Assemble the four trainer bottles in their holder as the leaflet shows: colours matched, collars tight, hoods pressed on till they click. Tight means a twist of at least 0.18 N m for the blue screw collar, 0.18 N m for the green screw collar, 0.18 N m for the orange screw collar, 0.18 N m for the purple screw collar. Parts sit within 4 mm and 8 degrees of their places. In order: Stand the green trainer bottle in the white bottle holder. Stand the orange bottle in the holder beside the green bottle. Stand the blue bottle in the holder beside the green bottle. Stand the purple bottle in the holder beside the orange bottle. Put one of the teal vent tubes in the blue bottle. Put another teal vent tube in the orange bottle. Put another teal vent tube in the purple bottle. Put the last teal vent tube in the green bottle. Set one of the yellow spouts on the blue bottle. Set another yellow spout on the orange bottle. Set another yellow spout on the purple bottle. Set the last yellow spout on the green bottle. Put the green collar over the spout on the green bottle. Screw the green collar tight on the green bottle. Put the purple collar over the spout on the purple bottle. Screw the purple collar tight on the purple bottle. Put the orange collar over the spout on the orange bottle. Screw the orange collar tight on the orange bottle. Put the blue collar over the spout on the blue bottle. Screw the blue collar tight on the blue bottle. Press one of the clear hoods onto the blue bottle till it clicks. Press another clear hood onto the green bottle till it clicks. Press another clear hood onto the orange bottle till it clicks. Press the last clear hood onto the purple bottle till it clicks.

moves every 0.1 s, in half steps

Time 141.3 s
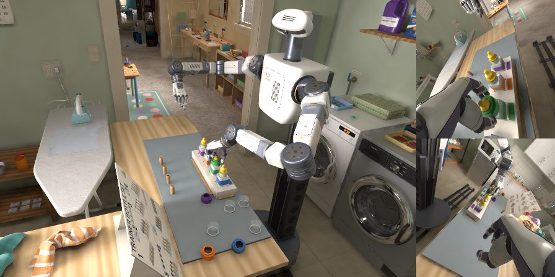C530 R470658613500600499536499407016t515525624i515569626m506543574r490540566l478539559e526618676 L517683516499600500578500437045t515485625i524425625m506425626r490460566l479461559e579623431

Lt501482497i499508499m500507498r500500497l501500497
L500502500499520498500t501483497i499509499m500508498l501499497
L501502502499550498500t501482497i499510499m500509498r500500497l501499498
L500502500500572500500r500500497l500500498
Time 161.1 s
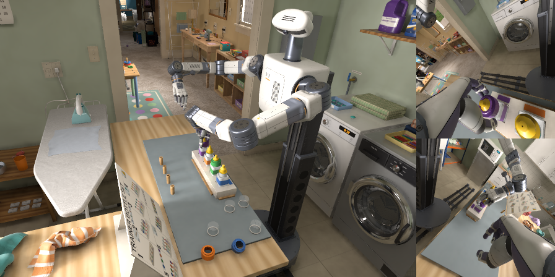C530 R470658612500600499536499407016t515525624i515569626m506543574r490540566l478539559e526618676 L502683556500600498476498403057t515490625i524417625m506417625r490460565l479462558e540622469

L499498503503410501500
L501498502503418501500l500500501e519492463
L501500502503418501500e530536475
L501500502503416501500e545586490
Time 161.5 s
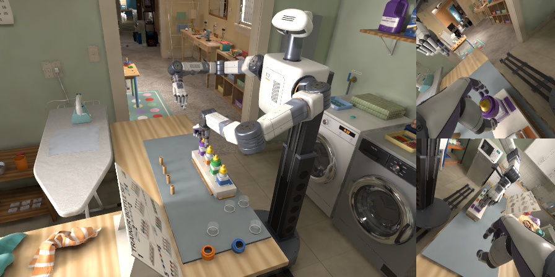C530 R470658613500600499536499407016t515525624i515569626m506543574r490540566l478539559e526617676 L502683556500600499535499406057t515489625i524417625m507417625r490460566l479462559e544621461

L499500498500408500500e541596510
L499500498498400501500
L498498501498394501500
L498500501500390500500
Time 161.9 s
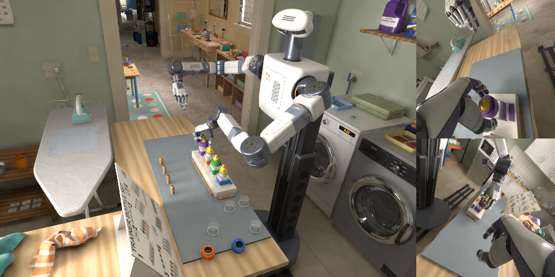C530 R470658612500600499536499407016t515525624i515569626m506543574r490540566l478539559e526617676 L502683556501600500586499449057t515489625i524417625m507417625r490460566l479462559e551638465

L498500501500408500500t500495500i500505500m500505500
L500500500498444501500
L500500500498474501500i500505500m500505500
Lt500496500i500505500m500505500
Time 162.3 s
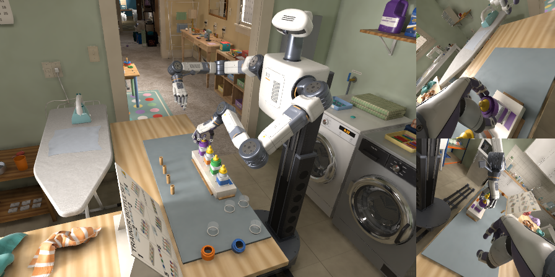C530 R470658613500600499536499407016t515525624i515569626m506543574r490540566l478539559e526617676 L502682556500600501600500491048t515485625i524422625m507422625r490460566l479462559e552646474

Lt500496500i500505500m500505500
Lt500501500i500505500m499500500
Lt500499500i500501500m500501500
Lt500492499i499503499m500503499r500500499l500499500
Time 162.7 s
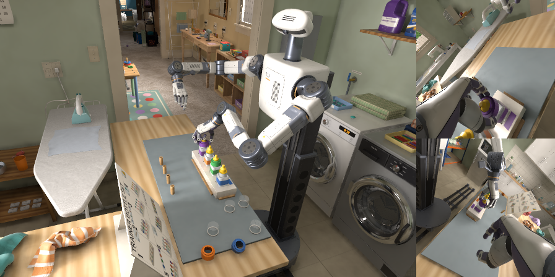C530 R470658613500600499536499407016t515525624i515569626m506543574r490540566l478539559e526617676 L502683556500600501600500492046t515486625i524426626m506424625r490460566l479462559e551646474

Lt501484498i499505499m500507498r500500497l501499498
L500502500499524498500t501481497i499508499m500509498
L500502500497564499500r500500497l501499497e496464450
L499502498500594500500t501482497i499510499m500510498r500500497
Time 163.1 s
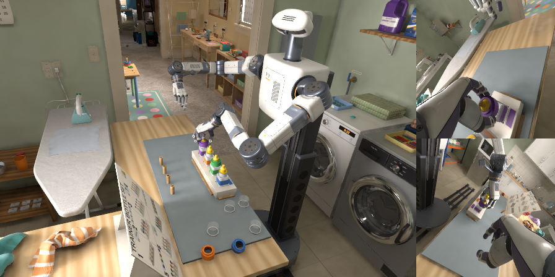C530 R470658613500600499536499407016t515525624i515569626m506543574r490540566l478539559e526618676 L502683556500600499594499465043t515483625i524426626m506425625r490460562l479460556e551643470

L501502497500608500500l500500498
L502502499502606499500i499509498r500500497l500500498
L500502500502598499500
L500502500502590499500r500499497l500499498e475442491
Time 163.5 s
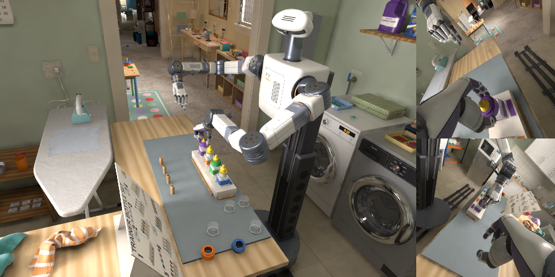C530 R470658613500600499536499407016t515525624i515569626m506543574r490540566l478539559e526618676 L502683556500600499548499413042t515484625i524427625m506426625r490460559l479460554e549631461

L499502498502588499500
L497502499502586499500m500508498r500499498l500499498
L498502501500592500500
L500504500500600500500
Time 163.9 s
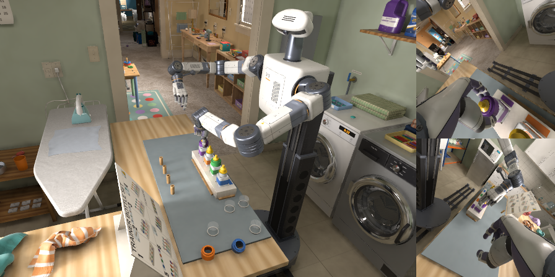C530 R470658612500600499536499407016t515525624i515569626m506543574r490540566l478539559e526618676 L502683556499600499489499401042t516484625i524426625m507426625r490459557l478459552e543625465

L500504500499608498500r500499499l500499499e461498581
L500504500499612498500
L498502501499612498500
L500504500499612498500e463478610
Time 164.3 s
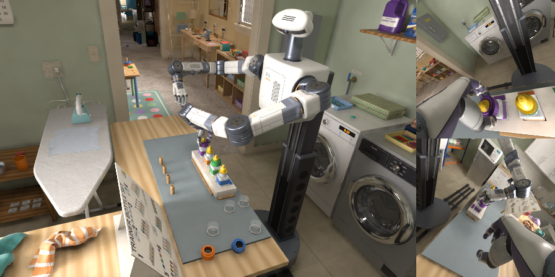C530 R470658613500600499536500407016t515525624i515569626m506543574r490540566l478539559e526617676 L502683556499600500423500436042t516484625i524426625m507426625r490458556l478458551e536624482

L500502500499588498500t500490499i500504500m500504499
L498502501500552500500t499500500i500501500m500501500
L500502500500522500500t500502500i500498500m500498500
Lt499504500i500496500m500496500
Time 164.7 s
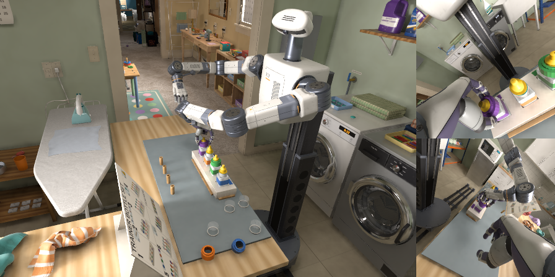C530 R470658613500600499536499407016t515525624i515569626m506543574r490540566l478539559e526618676 L502683556500600501407500464046t516486625i524424625m507425625r490458556l478458551e533622494

L500502500497480499500t499506500i500492500m500491500r500501502l500501501
L498500501497438499500t499505500r500503503l501502505
L500500500500406500500t499502500m500496500r500501506l500501503e526516407
L501500497500392500500r500501504l501501505
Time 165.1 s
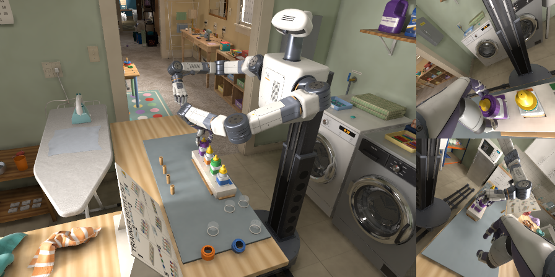C530 R470658613500600499536499407016t515525624i515569626m506543574r490540566l478539559e526617676 L502683556500600499432499427058t515490625i524417625m507417625r490460561l478459555e535624485

L501498497500392500500t500499500r500500503l500500503
L500498500501390502500r500500502l500500502e540506407
L499498503503394501500r500500502l500500502
L501500502503402501500r500500502
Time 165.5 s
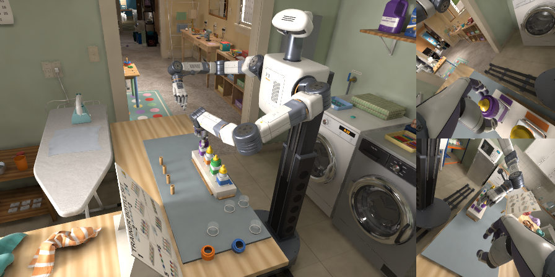C530 R470658613500600499536499407016t515525624i515569626m506543574r490540566l478539559e526618676 L502683556500600499499499400058t515490625i524417625m507417625r490460564l478460558e542625467

L501500502503408501500r500500502e534520457
L503500501501406502500r500500502l500501501e546566480
L501500502500402500500e547584500
L500500500500398500500l501501501
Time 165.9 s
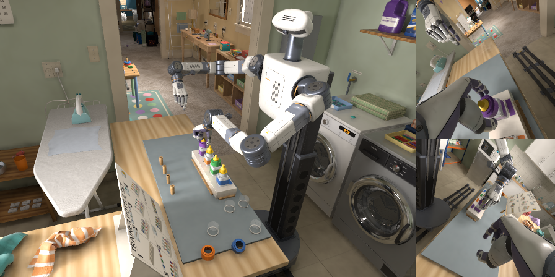C530 R470658612500600499536499407016t515525624i515569626m506543574r490540566l478539559e526617676 L502683556501600499560499420058t515490625i524417625m507417625r490460566l478461559e550634462

L498498501501394502500
L498500501499390503500
L498500501498394501500t500496500i500505500m500505500
L498500501498422501500
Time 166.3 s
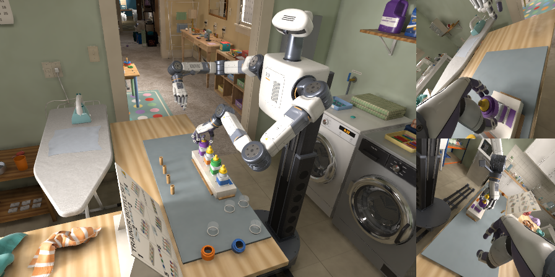C530 R470658613500600499536499407016t515525624i515569626m506543574r490540566l478539559e526617676 L502683556500600501598500480053t515488625i524420626m507420625r490460566l479461560e554647471

L500500500498458501500t500496500i500505500m500505500
L499500498497484499500t500496500i500505500m500505500
Lt500496500i500505500m500505500
Lt500496500i500506500m500505500
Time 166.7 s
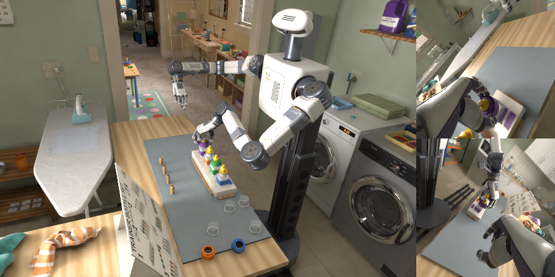C530 R470658612500600499536499407016t515525624i515569626m506543574r490540566l478539559e526617676 L502683556500600500600500492045t515485625i524425626m507425626r490460566l479461560e554650476

Lt500498500i500501500m500501500
Lt500491498i499503499m500503498r500499498l500500498
L502502499500520500500t501484497i499506499m499506498r500500497l500500497e496486479
L502502499500560500500t501482496i499508498m499508497
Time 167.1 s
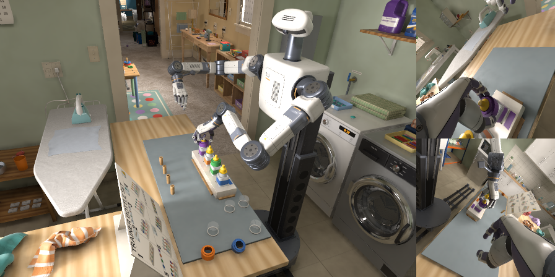C530 R470658613500600499536499407016t515525624i515569626m506543574r490540566l478539559e526617676 L502683556500600500599500483043t516483624i524426625m506425625r490460564l479461558e554649475

L501502497500592500500t501482497i499510498m500510498r500500497l501500497
L502502499500608500500r500500497
L500502500502608499500r500500497l501499498
L500502500502602499500r500500497l500500498
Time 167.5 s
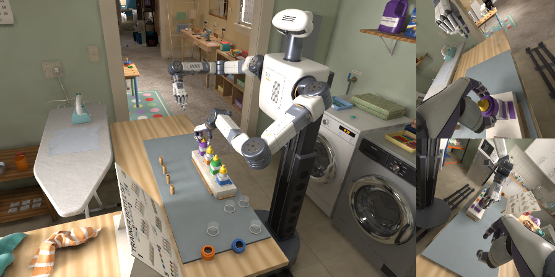C530 R470658612500600499536499407016t515525624i515569626m506543574r490540566l478539559e526617676 L502683556500600499563499422042t516483624i524426625m506426625r491460561l479460555e552638463

L500502500502598499500
L500502500502596499500t500482497r500499497l500500498e465448507
L498502501502592499500
L500502500499596498500
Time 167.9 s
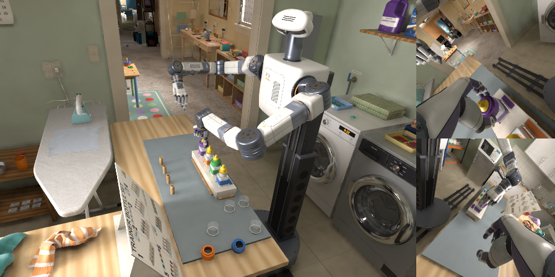C530 R470658612500600499536499407016t515525624i515569626m506543574r490540566l478539559e526618676 L502684556499600499503499400042t516483624i524426625m506426625r491459558l479460553e546628464

L500502500499602498500r499499499l500499499
L500502500501610497500
L501502502502612499500
L501502502500610500500r500499499l500499499
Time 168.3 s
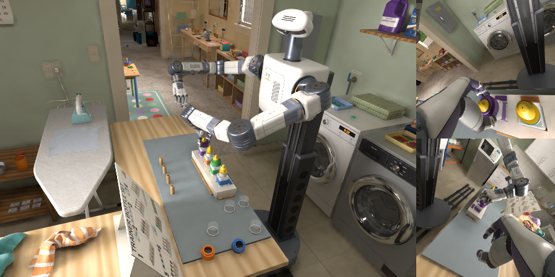C530 R470658613500600499536499407016t515525624i515569626m506543574r490540566l478539559e526618676 L502684556499600500435500424042t516483624i524426625m506426625r490459557l479459552e538627478

L501502502500610500500t499484497i499508499m500508498e460470609
L501502502499584498500t500493499i500504499m500503499
L499502503497546499500t500501500i500499500m500499500r500501501l500501501
L500502500497518499500t500502500i500497500m500497500
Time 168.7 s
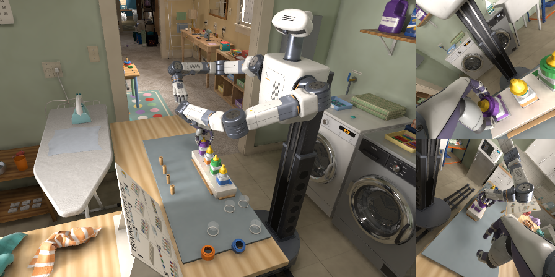C530 R470658613500600499536499407016t515525624i515569626m506543574r490540566l478539559e526617676 L502684556500600500407500463045t516485624i524425625m507425625r490459557l478459552e533623494

Lt499504500i500496500m500496500
L499502498500472500500t499506500i500492500m500492500r500501502l500500502
L500500500500430500500t499504500i500494500m500494500r500501504
L500500500500400500500t499501500r500501504l501501505e530520401
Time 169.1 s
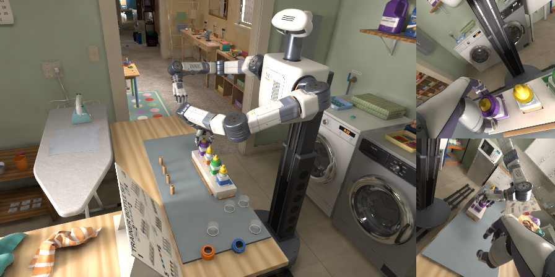C530 R470658613500600499536499407016t515525624i515569626m506543574r490540566l478539559e526617676 L502684556500600499421499438057t515490624i524418625m507418625r490460560l478460554e535625489

L502498499500392500500r500499505l501500503
L501498497500390500500r500500504l500500503
L500498500503390501500r500499503l500500502
L499498503503394501500r500500502
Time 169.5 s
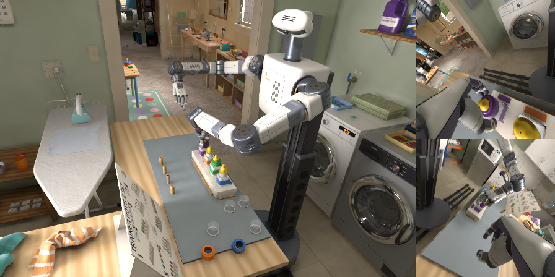C530 R470658612500600499536499407016t515525624i515569626m506543574r490540566l478539559e526617676 L502684556500600499485499401057t515489624i524417625m507417625r490460565l478460558e542628470

L501500502503400501500
L501500502503404501500l500500501e540534464
L501498502501404502500r500500501e541554483
L501500502500404500500
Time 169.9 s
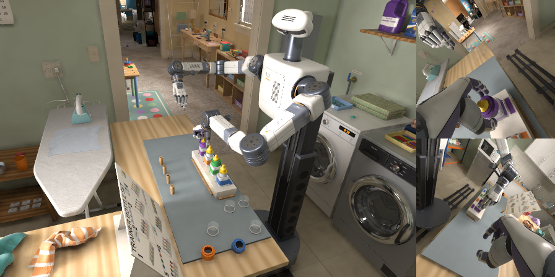C530 R470658612500600499536499407016t515525624i515569626m506543574r490540566l478539559e526618676 L502684556501600499550499413057t515489624i524417625m507417625r490460566l478460559e549633462

L500498500500400500500l501501501
L498500501500394500500
L498498501499392503500
L498500501499398503500t500495500i500505500m500505500
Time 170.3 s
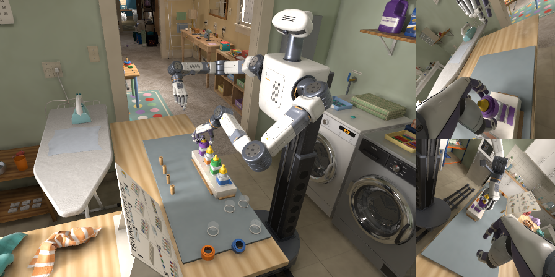C530 R470658613500600499536499407016t515525624i515569626m506543574r490540566l478539559e526617676 L502684556501600501595500468057t515489624i524417625m507417625r490460566l479461560e554645468

L500500500498430501500
L500500500498464501500t500495500i500505500m500505500
Lt500496500i500505500m500505500
Lt500496500i500505500m500505500
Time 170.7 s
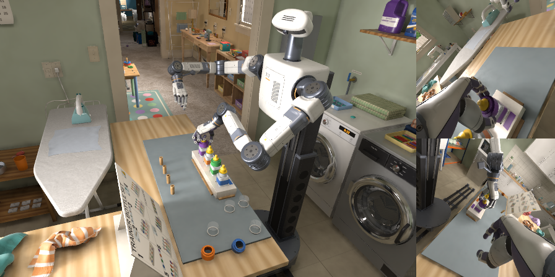C530 R470658613500600499536499407016t515525624i515569626m506543574r490540566l478539559e526617676 L502684556500600501600500492046t515485624i524424625m507424625r490460566l479461560e554650476

Lt500501500i500505500m499500500
L500500500499500498500t500496500i499501500m500501500
Lt501489499i499503500m500504499r500500498l500499498
Lt501482497i499506499m500508498r500500497l500500497
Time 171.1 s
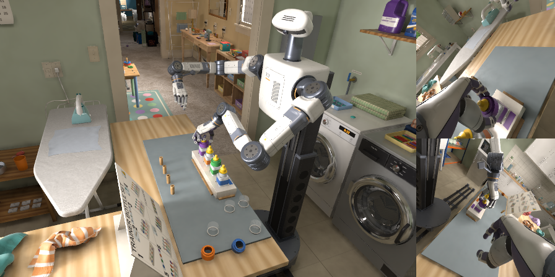C530 R470658613500600499536499407016t515525624i515569626m506543574r490540566l478539559e526617676 L502684556501600500600499492044t515483625i524425626m506424625r490460565l479461559e554650476

L500502500500526500500t501482497i499508499l501500497
L500502500500568500500t501482496i499510498m500510497r500500497l501500497e498466445
L502502499500598500500r500500497
L501502497500608500500m500510498l500500498
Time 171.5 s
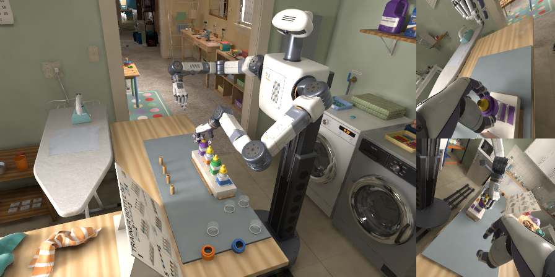C530 R470658612500600499536499407016t515525624i515569626m506543574r490540566l478539559e526618676 L502684556500600499585499447042t515483624i524426625m506425625r491460561l479461555e553644468

L500502500502606499500r500500497l500500498
L500502500502600499500
L500502500502598499500m500509498r500500497l500499498
L500502500502594499500e465452511
